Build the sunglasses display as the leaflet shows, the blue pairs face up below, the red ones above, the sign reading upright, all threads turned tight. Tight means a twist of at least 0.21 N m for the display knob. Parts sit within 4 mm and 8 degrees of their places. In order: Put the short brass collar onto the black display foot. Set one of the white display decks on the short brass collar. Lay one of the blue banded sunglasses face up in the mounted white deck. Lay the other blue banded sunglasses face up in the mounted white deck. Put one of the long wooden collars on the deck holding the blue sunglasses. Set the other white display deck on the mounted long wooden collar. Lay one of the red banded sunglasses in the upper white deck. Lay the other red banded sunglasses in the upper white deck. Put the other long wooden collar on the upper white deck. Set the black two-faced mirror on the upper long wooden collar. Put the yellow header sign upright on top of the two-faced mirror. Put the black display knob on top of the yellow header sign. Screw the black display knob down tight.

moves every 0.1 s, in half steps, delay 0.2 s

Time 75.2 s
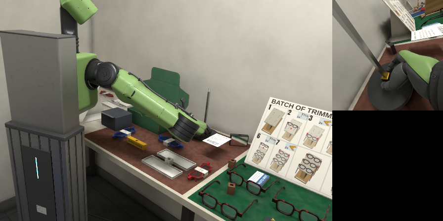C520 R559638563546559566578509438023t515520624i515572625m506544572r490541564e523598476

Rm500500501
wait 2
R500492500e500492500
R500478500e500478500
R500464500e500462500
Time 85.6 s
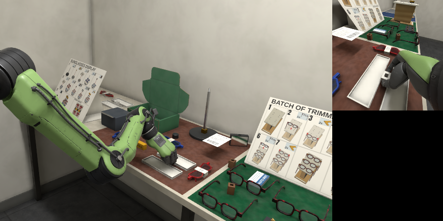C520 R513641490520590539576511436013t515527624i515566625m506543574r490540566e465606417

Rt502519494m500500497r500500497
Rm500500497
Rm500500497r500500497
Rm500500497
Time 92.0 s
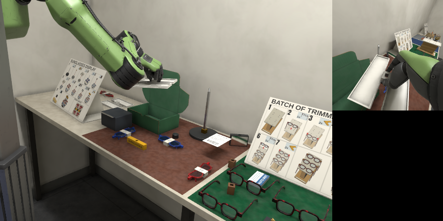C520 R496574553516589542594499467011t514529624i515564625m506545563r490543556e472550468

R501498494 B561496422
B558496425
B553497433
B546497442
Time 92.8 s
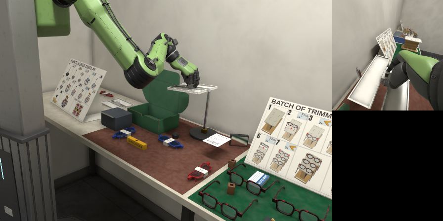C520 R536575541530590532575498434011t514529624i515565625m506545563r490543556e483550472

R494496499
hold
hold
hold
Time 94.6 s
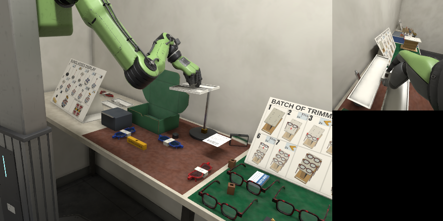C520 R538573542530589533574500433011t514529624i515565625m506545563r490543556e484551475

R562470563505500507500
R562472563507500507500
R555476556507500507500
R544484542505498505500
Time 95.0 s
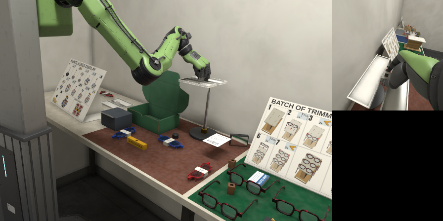C520 R549568554526590535574505433011t515529624i515564625m506545563r490543556e487551489

R530490529506498503500
R517494517
R509498510
R503498505
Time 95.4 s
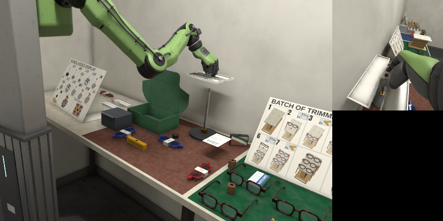C520 R558566563522590539574510433011t515529624i515564625m506545563r490543556e491548503

hold
hold
hold
R500504500
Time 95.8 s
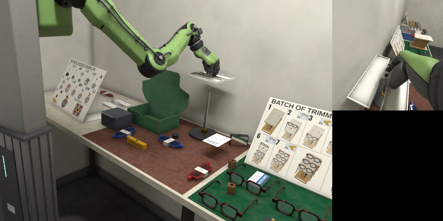C520 R559565564522589539574511434011t515529624i515564625m506545563r490543556e491548504

R500518500e500518500
R498534500500500500500e500536500
R498542502e500544500
R500540502e500542500
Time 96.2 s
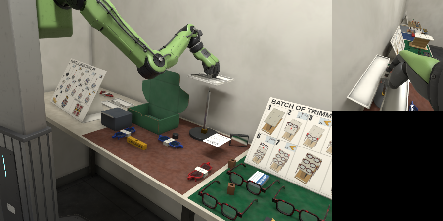C520 R559569563522589539574511434011t515529624i515564625m506545563r490543556e491549504

R500534500e502538500
R500518500e502524500
hold
hold
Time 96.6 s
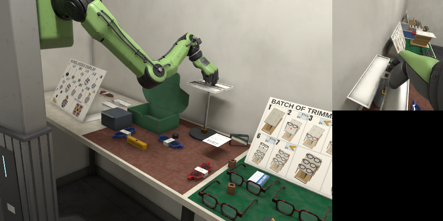C520 R559577564522589539574511434011t515529624i515564625m506545563r490543556e491558504

hold
hold
hold
hold
R498500500
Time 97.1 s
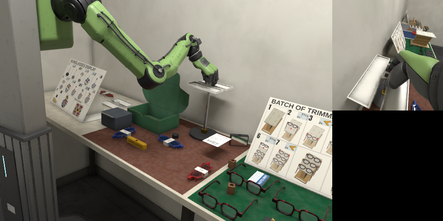C520 R559577564522589539574511434011t515529624i515564625m506545563r490543556e491559504

R498502500
hold
R500504500e500506500
R500506502e500508500
R500506502e500508500
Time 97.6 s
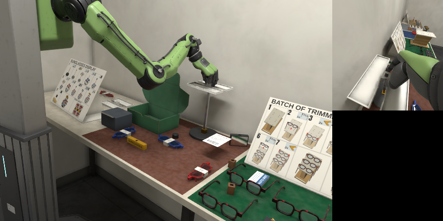C520 R559578564522589539574511434011t515529624i515564625m506545563r490543556e491560504

R498506500e500508500
R498506500e500510498
R500506500e500510500
R500508500e500510500
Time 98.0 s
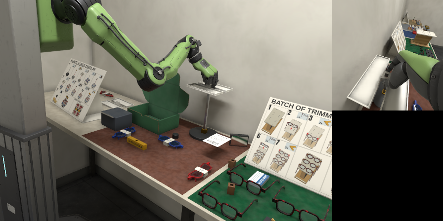C520 R559580564522589539574511434011t515529624i515564625m506545563r490543556e491562504

R500510500e500510500
R498508500e500510500
R498508500e500510500
R498508500e500510500
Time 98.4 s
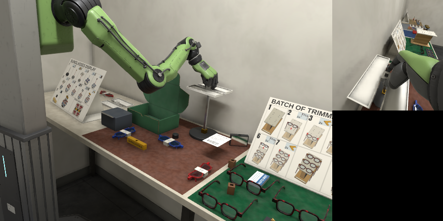C520 R559581564522589539574511434011t515529624i515564625m506545563r490543556e491564504

R500508500e500508500
R500506500e500508500
R500506500e500508500
R500506500e500508500
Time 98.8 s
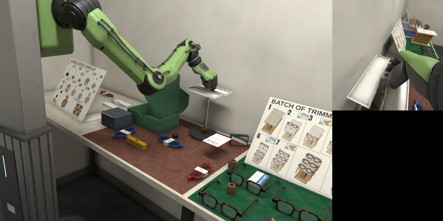C520 R559583564522589539574511434011t515529624i515564625m506545563r490543556e491566504

R500504500
R498504500
R498504500
Rt501518495
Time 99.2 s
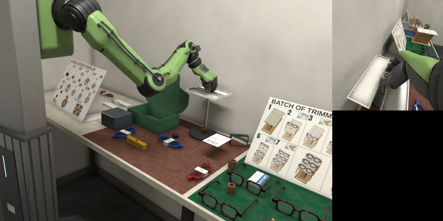C520 R559585564522589539574511434011t515529624i515564625m506545563r490543556e491567504

R500500500
hold
hold
hold
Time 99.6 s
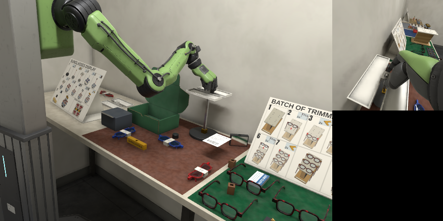C520 R559585564522589539574511434011t515528624i515564625m506545563r490543556e491567503

R500502500e502508500
R500512500e502518500
R500524500e500526500
R500534500e500534500
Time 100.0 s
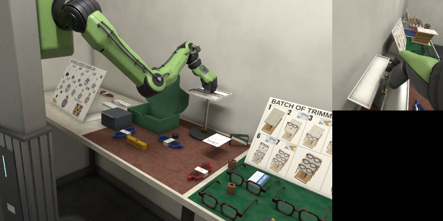C520 R559586564522589539574511434011t514528624i515564625m506545563r490543556e491569504

R498544500e498542498
R498552500e496546497
R500548502e498544500
R500542502e500542500
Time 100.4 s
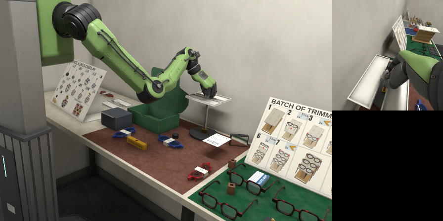C520 R559593564522589539574511434011t514528624i515564625m506545563r490543556e491575503

R500540500e500542500
R498540500e500542498
R498540500e500542500
R500540500e500542500
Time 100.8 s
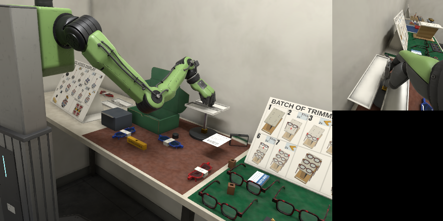C520 R559604564522589539574511434011t514528624i515564625m506545563r490543556e490585503

R500540500e500542500
R500538502e500542500
R500540502e500542500
R500542500e500542500
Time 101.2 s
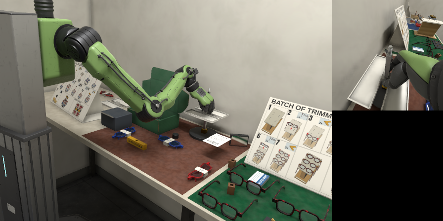C520 R559613564522589539574511434011t514528624i515564625m506545563r490543556e490594503

R498544500t503519494i503482494e498542498
R498540500e500540498
R500538500e500540500
R500534500e502540500
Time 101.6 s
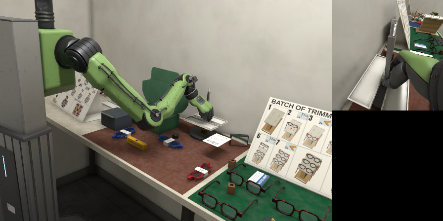C520 R559624564522589539574511434011t514528624i515564625m506545563r490543556e490606503

R500526500e504536503
R500514500e502522502
hold
hold
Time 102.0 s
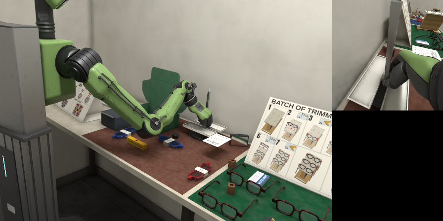C520 R559630564522589539574511434011t515528624i515564625m506545563r490543556e491612504

Rt502516496i503485495
Rt501507498i501493498
Rt500499500i500501500
Rt500498500i500502500
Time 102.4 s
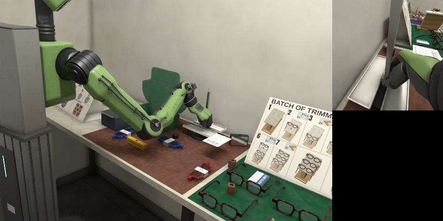C520 R559631564522589539574511434011t515528624i515564625m506545563r490543556e491613504

Rt500497500i500503500
Rt500497500i500504500
Rt500494500i499506500m500499504r500498504
Ri500505500m500498507r500499505
